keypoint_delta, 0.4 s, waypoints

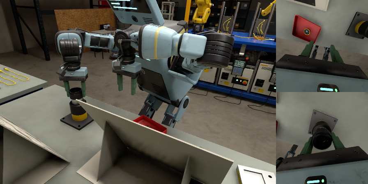R -270 387 737, 1 100 -1, -100 1 -2, 58. L -38 338 689, 1 100 0, -85 1 53, 55. Base. Camera 526, 1 45 89, 100 -3 0

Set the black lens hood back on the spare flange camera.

R501502502491500499510500499 L500500500 B500500500
